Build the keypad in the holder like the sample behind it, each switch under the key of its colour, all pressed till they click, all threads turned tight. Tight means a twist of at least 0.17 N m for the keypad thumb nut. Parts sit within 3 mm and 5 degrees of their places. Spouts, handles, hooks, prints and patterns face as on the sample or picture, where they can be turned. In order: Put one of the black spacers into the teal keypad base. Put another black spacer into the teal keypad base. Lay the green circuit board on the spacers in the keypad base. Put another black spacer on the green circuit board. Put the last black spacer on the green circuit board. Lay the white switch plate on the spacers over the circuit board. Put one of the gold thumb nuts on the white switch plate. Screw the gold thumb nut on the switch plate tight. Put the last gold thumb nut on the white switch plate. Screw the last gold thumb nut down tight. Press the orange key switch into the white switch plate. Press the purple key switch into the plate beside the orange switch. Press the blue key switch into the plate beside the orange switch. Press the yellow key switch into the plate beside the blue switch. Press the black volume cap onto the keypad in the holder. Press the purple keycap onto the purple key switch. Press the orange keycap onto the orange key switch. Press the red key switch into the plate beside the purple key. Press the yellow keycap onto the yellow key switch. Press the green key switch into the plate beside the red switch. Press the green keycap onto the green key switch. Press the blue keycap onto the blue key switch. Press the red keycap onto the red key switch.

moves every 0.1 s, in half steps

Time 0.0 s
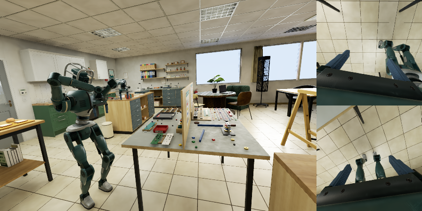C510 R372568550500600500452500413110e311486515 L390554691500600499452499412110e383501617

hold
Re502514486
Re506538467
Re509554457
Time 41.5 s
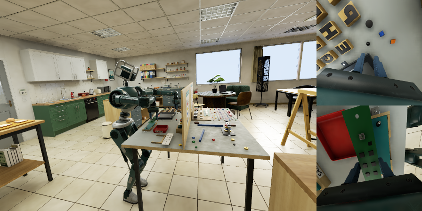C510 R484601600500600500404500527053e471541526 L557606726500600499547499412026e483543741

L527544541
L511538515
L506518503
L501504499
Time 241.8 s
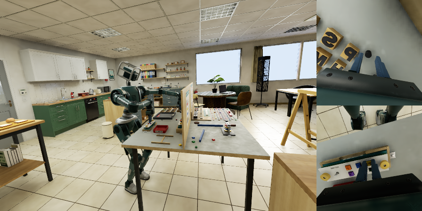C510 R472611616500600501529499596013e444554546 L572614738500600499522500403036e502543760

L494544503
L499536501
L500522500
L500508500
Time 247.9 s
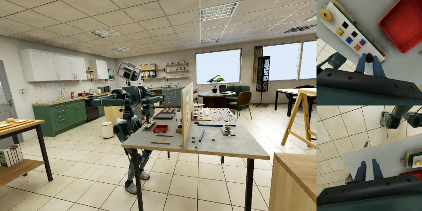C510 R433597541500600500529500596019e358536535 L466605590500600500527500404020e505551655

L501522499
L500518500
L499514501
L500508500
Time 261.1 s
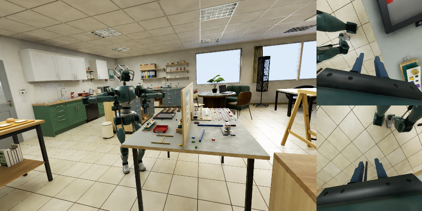C510 R378597638500600500568500573032e305541623 L452601674500600500559500419032e509551724

B441536433
B438538430
B437538428
B436539426
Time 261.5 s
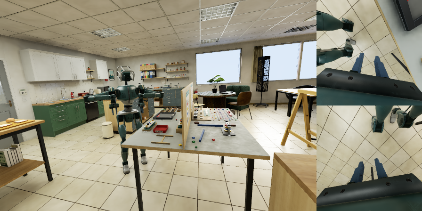C510 R360597670500600500581500558032e285541671 L440601691500600500541500409032e505551728

B436539426
R501500499 B434540425
B434540425
B433540424
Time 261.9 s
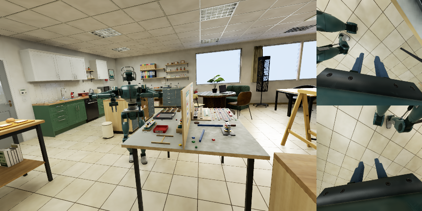C510 R347597709500600500592500539032e274541726 L430601712500600500521500402032e502551734

B433541424
B433541423
B432542422
B432541423
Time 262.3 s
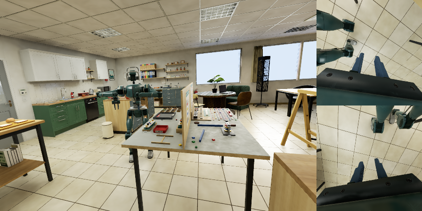C510 R344597751500600500598500518032e276541784 L425601735500600500498500400032e500551741

B432541424
B434540425
B435540425
B435540425
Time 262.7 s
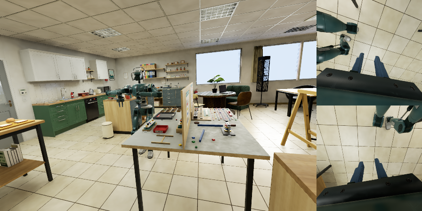C510 R350597792500600500600500495032e291541839 L425601759500600500476500403032e500551748

B436539427
B436539428
B438538429
B439537430
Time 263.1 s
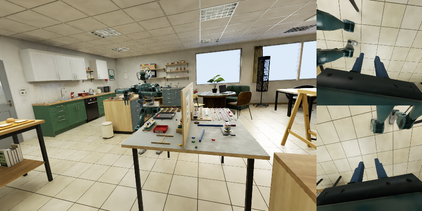C510 R364597829500600500597500474032e317541887 L430601781500600500456500410032e501551754

B441535433
B442534434
B444533437
B446532439
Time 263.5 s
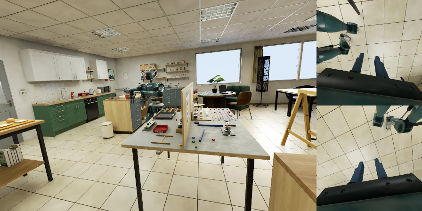C510 R383597859500600500590500456032e347541926 L439601799500600500440500420032e503551759

B448531441
B451529445
B454527448
B455526450
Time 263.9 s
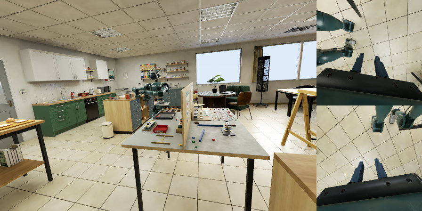C510 R404597882500600500582500442032e380541953 L449601813500600500427500431032e506551764

B458524453
B461522456
B464520459
B467519462
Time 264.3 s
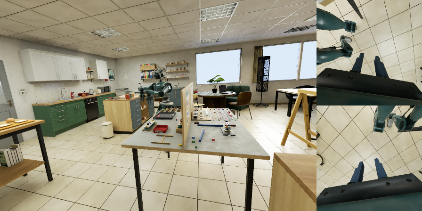C510 R420597896500600500574500433032e408541971 L458601822500600500420500440032e508551767

B469517466
B473515470
B476513473
B479512476
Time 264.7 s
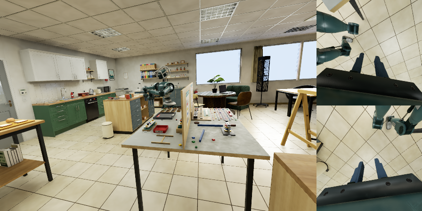C510 R435597906500600500568500426032e429541981 L465601829500600500415500448032e510551768

B483509481
B486507485
B489506488
B493504492
